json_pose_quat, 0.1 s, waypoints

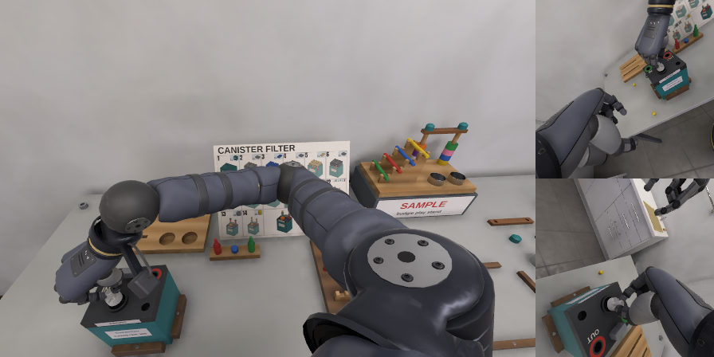R 460 -20 199, 24 -8 -97, 25 97 -2, 1, tips 16 35 125, 16 57 126, 7 45 62, -10 43 56, -22 41 51. L 420 200 292, 0 0 -100, -77 64 0, 28, tips 15 -17 124, 15 -77 125, 7 -44 74, -10 -40 66, -21 -39 59. Base. Head -49 39. Camera 107 -64 628, 51 -58 -63, -75 -66 0
{"right": {"position": [0.460, -0.020, 0.199], "rotation": [0.126, 0.123, 0.984, -0.025], "gripper": 0.001, "thumb": [0.016, 0.035, 0.125], "index": [0.016, 0.057, 0.126], "middle": [0.007, 0.045, 0.062], "ring": [-0.010, 0.043, 0.056], "little": [-0.022, 0.041, 0.051]}, "left": {"position": [0.420, 0.200, 0.292], "rotation": [0.001, 0.423, -0.906, -0.001], "gripper": 0.028, "thumb": [0.015, -0.017, 0.124], "index": [0.015, -0.077, 0.125], "middle": [0.007, -0.044, 0.074], "ring": [-0.010, -0.040, 0.066], "little": [-0.021, -0.039, 0.059]}, "base": [0.000, 0.000, 0.000], "head": [-0.849, 0.680]}

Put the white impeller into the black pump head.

{"right": {"position": [0.460, -0.021, 0.199], "rotation": [0.124, 0.124, 0.984, -0.019], "thumb": [0.017, 0.048, 0.121], "index": [0.018, 0.044, 0.122], "ring": [-0.011, 0.043, 0.056], "little": [-0.021, 0.041, 0.051]}, "left": {"position": [0.419, 0.199, 0.292], "rotation": [0.001, 0.419, -0.908, 0.001], "middle": [0.007, -0.044, 0.073]}, "head": [-0.844, 0.680]}
